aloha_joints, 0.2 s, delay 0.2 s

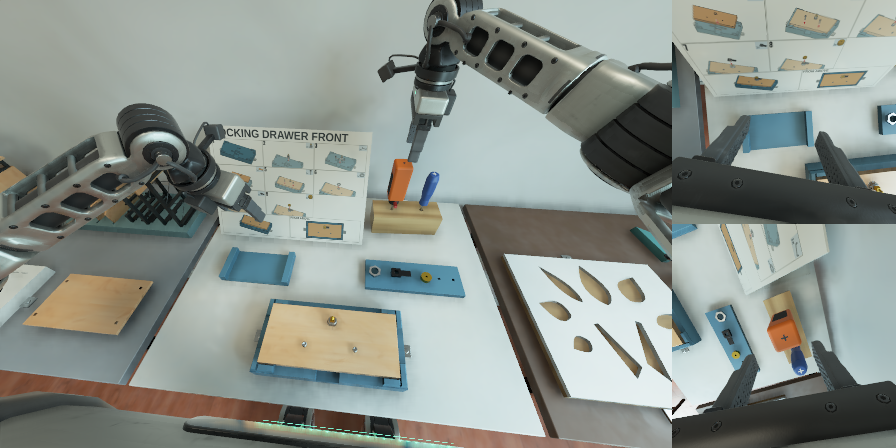R joints 90 15 -76 55 -99 101 -47, 580 -121 271, 2 1 -100, 100 -8 2, 66. L joints 44 57 -40 124 -118 93 35, 426 234 197, 33 -10 -94, -29 -96 0, 80. Torso joints 463. Base. Camera 117 7 533, 65 6 -76, 9 -100 0
[0.760, 0.990, -0.702, 2.165, -2.054, 1.626, 0.606, 0.72, 1.576, 0.269, -1.319, 0.952, -1.719, 1.755, -0.822, 0.60, 0.463, 0.000, 0.000, 0.000]

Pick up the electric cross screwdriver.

[0.759, 0.991, -0.701, 2.164, -2.053, 1.623, 0.604, 0.72, 1.586, 0.170, -1.341, 0.777, -1.727, 1.744, -1.001, 0.60, 0.463, 0.000, 0.000, 0.000]
